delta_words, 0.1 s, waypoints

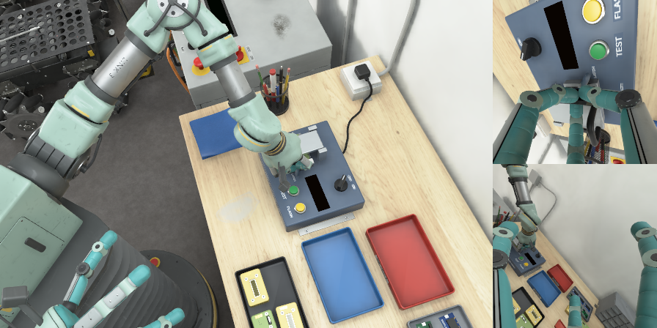R -198 544 124, 71 9 70, 71 -16 -69, 142, tips 0 -82 147, 71 41 147, -71 41 147. L 25 942 483, 34 93 12, -78 36 -51, 6, tips 0 14 143, 5 0 140, -13 -5 147. Camera 1962, -10 88 46, 99 11 0

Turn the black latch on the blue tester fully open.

R left 1 tipaway 0 L left 1 away 1 tipaway 0 close 6t500494496i495500497m522510486
